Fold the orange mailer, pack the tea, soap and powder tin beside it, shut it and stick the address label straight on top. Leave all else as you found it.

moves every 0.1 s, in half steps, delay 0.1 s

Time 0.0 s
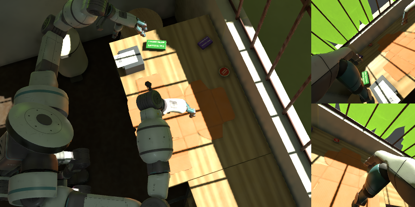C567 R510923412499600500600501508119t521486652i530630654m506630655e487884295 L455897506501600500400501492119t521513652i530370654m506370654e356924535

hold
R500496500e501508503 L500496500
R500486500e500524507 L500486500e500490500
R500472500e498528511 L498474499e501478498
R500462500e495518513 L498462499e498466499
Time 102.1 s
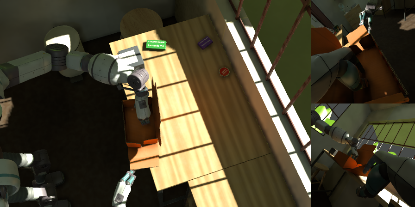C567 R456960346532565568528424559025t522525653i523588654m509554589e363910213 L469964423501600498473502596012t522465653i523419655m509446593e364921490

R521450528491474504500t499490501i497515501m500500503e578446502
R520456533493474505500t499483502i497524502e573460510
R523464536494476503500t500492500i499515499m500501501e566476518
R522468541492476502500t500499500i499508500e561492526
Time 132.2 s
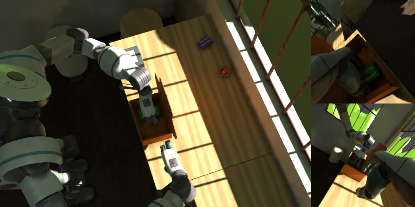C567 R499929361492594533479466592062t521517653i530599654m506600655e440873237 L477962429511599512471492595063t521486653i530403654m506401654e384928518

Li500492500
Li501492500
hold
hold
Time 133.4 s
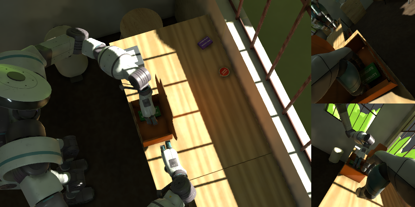C567 R499929361492594533479466592062t521517653i530599654m506600655e440873237 L477962429511599512471492595064t522483653i530397655m506401654e384928518

L497412498i500502500
L493402500t500503500i499500500m500497500
L491408516t500505500i499498499m500494500
L486428536m500495500
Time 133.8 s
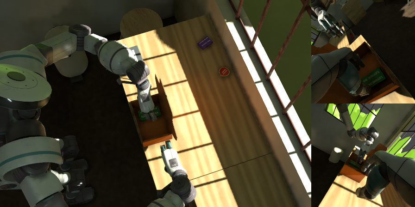C567 R500929361492594533479466592062t521517653i530599654m506600655e440873237 L476944429511599512472491595066t521485653i530398655m506399654e389923520

L478458566500498500500
L469482589i500499500
L466494601499498502500
L465496603499498502500
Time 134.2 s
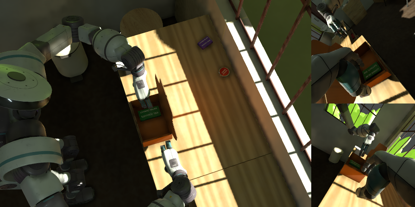C567 R500929361492594533479466592062t521517653i530599654m506600655e440873237 L471936444512599513471491595073t521488653i530395654m506395654e382916529

L468496602500498500500
L469496600500498500500
L475496599500498500500
L485496598500496500500
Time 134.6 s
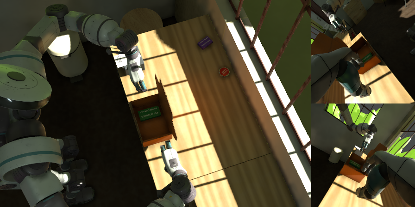C567 R500929361492594533479466592062t521517653i530599654m506600655e440873237 L464935465512599512469492595073t521489653i530395654m506395654e364907540

L503498594501494498500
L524498590502494497500e474468517
L546502585502492497500
L563502579500492496500
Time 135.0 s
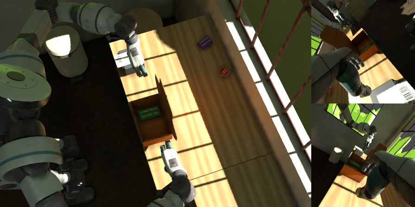C567 R499929361492594533479466592062t521517653i530599654m506600655e440873237 L466934485513598513466492594073t521489653i530395654m506395654e353899545

L573506568500492496500
L581506564501490494500
L588508556503490495500
L593510547503490495500
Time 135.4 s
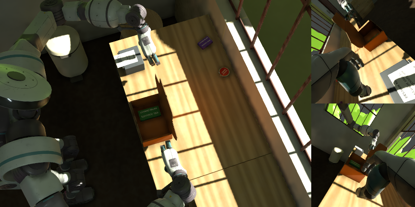C567 R500929361492594533479466592062t521517653i530599654m506600655e440873237 L482935501516598513459494591073t521489653i530395654m506395654e359900543

L594514541501490494500
L595516539501492494500
L597514540501492494500
L597512540503490495500
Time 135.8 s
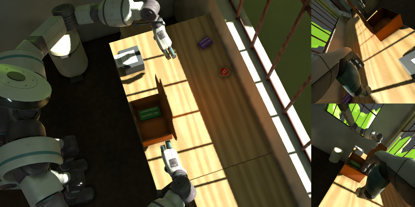C567 R500929361492594533479466592062t521517653i530599654m506600655e440873237 L502938510518597514453496588073t521489653i530395654m506395654e374905538

L597512540504490493500
L597514540502490492500e575494470
L597514540501490494500
L597512540503492495500
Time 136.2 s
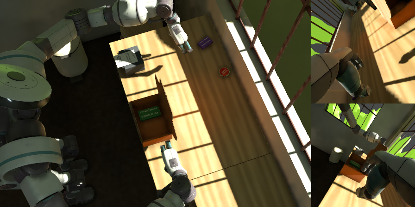C567 R500929361492594533479466592062t521517653i530599654m506600655e440873237 L522941520520597515447498585073t521489653i530395654m506395654e390905532

L597512540504492493500
L597512540502490492500
L597512540502490492500
L592512537503492495500
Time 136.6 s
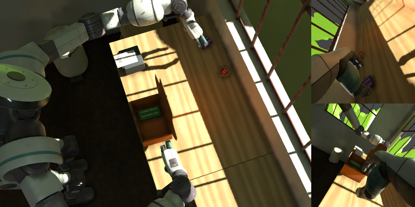C567 R500929361492594533479466592062t521517653i530599654m506600655e440873237 L542944530523596517441500581073t521489653i530395654m506395654e408901523

L560506521505494496500
hold
L502498501
L499498502501500498500
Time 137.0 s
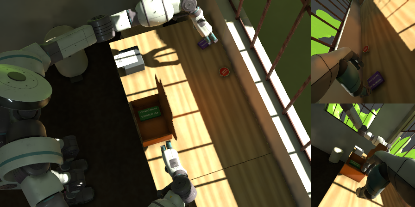C567 R500929361492594533479466592062t521517653i530599654m506600655e440873237 L553946534524595519438500579073t521489653i530395654m506395654e421896515

hold
L501506498t500498500i500502500m500502500
L503526499t500499500i500501500m500501500
L505548503500498500500t500495500i500504500m500502500
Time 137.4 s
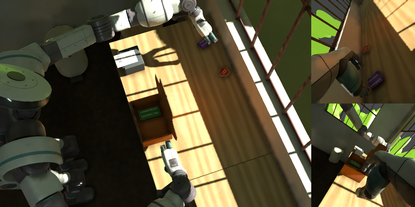C567 R500929361492594533479466592062t521517653i530599654m506600655e440873237 L553947534524595519439500579072t522488653i530396654m506396654e421896515

L505558503t500499500i500502500
L505554503500498500500i500501500m500501500
L503546502t500496500i500503500m500502500
L503534502t500499500i500501500
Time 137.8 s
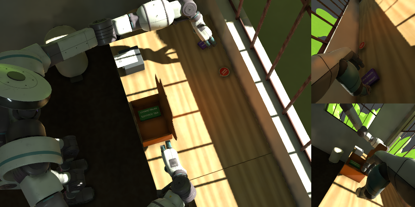C567 R500929361492594533479466592062t521517653i530599654m506600655e440873237 L554958535524595519437500578068t522486653i530398654m506397654e423898511

L503528502t500499500i500501500m500501500
L502524501t500495500i500504500m500503500
L500516500t500499500i500501500m500501500
L500506500t500495500i500504500m500502500
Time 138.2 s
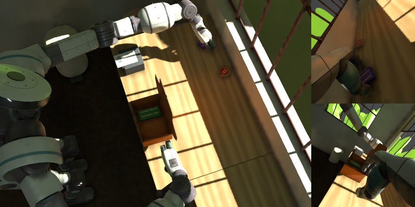C567 R500929361492594533479466592062t521517653i530599654m506600655e440873237 L554964535524595519437500578061t522482653i529401654m506400654e425899509

Lt500502500i500499500
Lt500499500i500501500m500502500
Lt499497500i500504500m500505500
Lm500505500
Lt500496500i500505500m500505500
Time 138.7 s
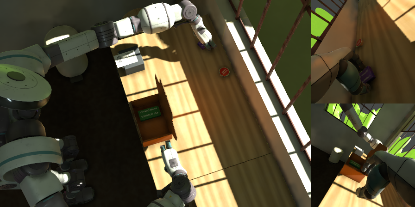C567 R499929361492594533479466592062t521517653i530599654m506600655e440873237 L554964535524595519437500578056t521480653i529404654m506403655e425899508

Lt500496500i500505500m500505500
Lt500496500i500505500m500505500
Lt500496500i500505500m500505500
Lt500501500i501500500m500505500
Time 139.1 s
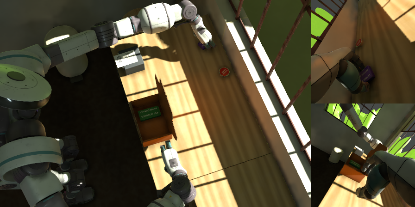C567 R499929361492594533479466592062t521517653i530599654m506600655e440873237 L554964535524595519437500578046t521476653i529410655m506410654e425899508

Lt500501500m500505500
Lt500495499i500502499m500500499
Lt501489498i500506499m500500499
Lt501485498i500508499m500501499
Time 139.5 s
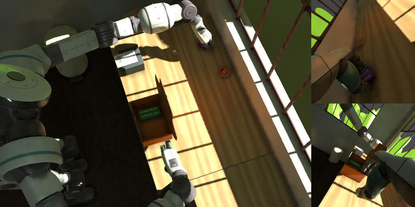C567 R500929361492594533479466592062t521517653i530599654m506600655e440873237 L554964535524595519437500578045t521477653i530410654m506411654e425899508

Lt501488498m500504499
hold
Li499508499
hold
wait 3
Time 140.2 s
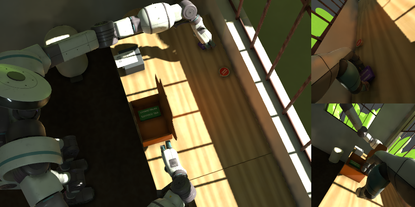C567 R499929361492594533479466592062t521517653i530599654m506600655e440873237 L554964535524595519437500578043t521475653i530411655m506411654e425899508

hold
L500498500
L500488500
L498476499
L497456498e483492525
L495440497e481486528
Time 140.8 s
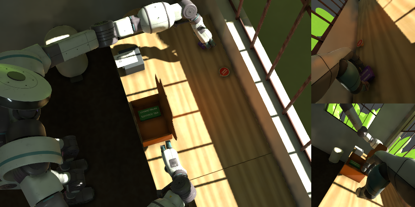C567 R500929361492594533479466592062t521517653i530599654m506600655e440873237 L554962535524595519437500578043t521474653i530411655m506412654e425899509

L493432496
L496434495
L498462496
L500484500
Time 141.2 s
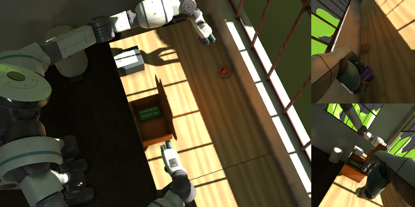C567 R499929361492594533479466592062t521517653i530599654m506600655e440873237 L553949534524595520437500578043t521474653i530410655m506412654e421896515

hold
hold
hold
hold
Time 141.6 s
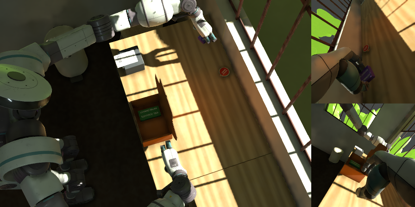C567 R500929361492594533479466592062t521517653i530599654m506600655e440873237 L553947534524595519437500578043t521474653i530410655m506412654e421896515

L460494481498502499500
L420488462498506499500
L398484457498508499500
L399480455497510498500t500489498i500509498
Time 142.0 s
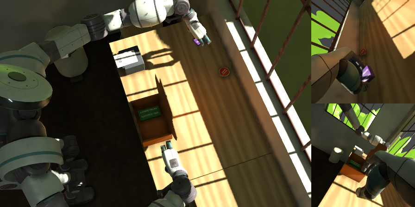C567 R500929361492594533479466592062t521517653i530599654m506600655e440873237 L542945529525595519439500580043t521474653i530410655m506412654e411901521

L400484453496510500500e402522549
L403486452497510501500e407512545
L403484452497510501500e410506540
L402482454496508500500
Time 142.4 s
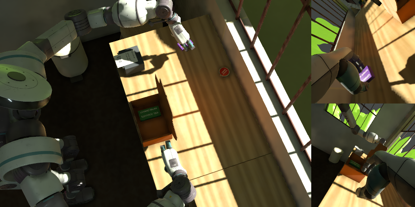C567 R500929361492594533479466592062t521517653i530599654m506600655e440874237 L522941519527595516445501584043t521474653i530411655m506412654e390907531

L401482456495508501500
L401482456495510501500
L402484454496510500500
L402484454497510501500
